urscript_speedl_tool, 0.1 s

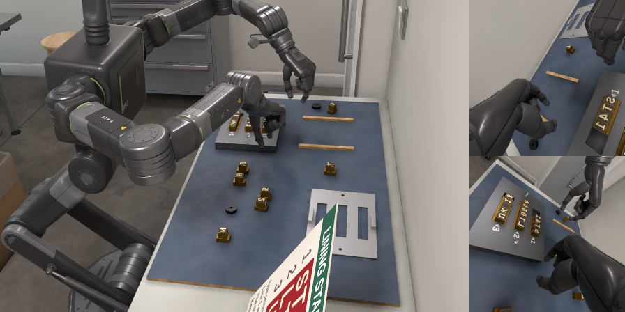R 50 717 1172, 8 100 -3, 52 -2 85, 17, tips 15 25 125, 15 70 126, 7 43 74, -10 41 66, -22 39 60. L 149 683 1340, 0 100 0, -73 0 69, 17, tips 15 -25 124, 15 -69 125, 6 -43 74, -10 -40 66, -21 -39 59. Base. Camera 1670, -2 55 84, 100 5 0

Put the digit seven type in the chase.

speedl(in_tool([-0.052, -0.173, 0.002, -0.05, 0.08, -1.37]), a=5) # right
rq_move(209) # right
set_thumb([0.000, 0.000, 0.000]) # right
set_index([0.000, 0.000, 0.000]) # right
set_middle([0.000, 0.000, 0.000]) # right
set_ring([0.000, 0.000, 0.000]) # right
set_little([0.000, 0.000, 0.000]) # right
speedl(in_tool([0.123, -0.173, 0.001, -0.02, 0.02, -0.35]), a=5) # left
rq_move(209) # left
set_thumb([0.000, 0.000, 0.000]) # left
set_index([0.000, 0.000, 0.000]) # left
set_middle([0.000, 0.000, 0.000]) # left
set_ring([0.000, 0.000, 0.000]) # left
set_little([0.000, 0.000, 0.000]) # left
set_base([0.000, 0.000, 0.00])
